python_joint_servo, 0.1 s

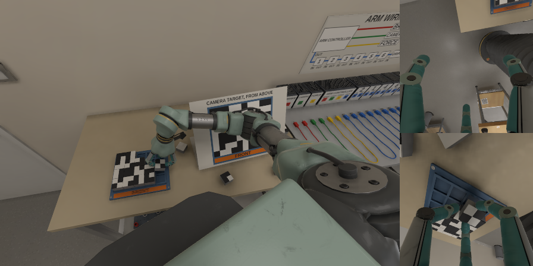R joints 52 31 -67 103 -149 98 54, 478 -80 67, 9 27 -96, -94 35 1, 39, tips 0 -24 145, 27 13 146, -25 13 146. L joints -8 127 15 117 -82 93 -87, 354 384 407, 0 0 -100, 0 -100 0, 142, tips 0 82 147, 71 -41 147, -71 -41 147. Torso joints 489. Base. Head -31 50. Camera 91 -38 670, 55 -33 -77, -52 -86 0
right.servo_j([0.908, 0.542, -1.170, 1.805, -2.595, 1.704, 0.949])
right.gripper.move(0.039)
right.move_thumb(0.000, -0.024, 0.145)
right.move_index(0.027, 0.013, 0.146)
right.move_middle(-0.025, 0.013, 0.146)
left.servo_j([-0.135, 2.223, 0.258, 2.039, -1.436, 1.625, -1.524])
left.gripper.move(0.142)
left.move_thumb(0.000, 0.082, 0.147)
left.move_index(0.071, -0.041, 0.147)
left.move_middle(-0.071, -0.041, 0.147)
torso.move(0.489)
base.move(0.000, 0.000, 0.000)
head.move(-0.542, 0.874)

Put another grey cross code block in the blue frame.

right.servo_j([0.886, 0.533, -1.174, 1.781, -2.606, 1.676, 0.946])
right.gripper.move(0.024)
right.move_index(0.020, 0.012, 0.145)
right.move_middle(-0.019, 0.012, 0.145)
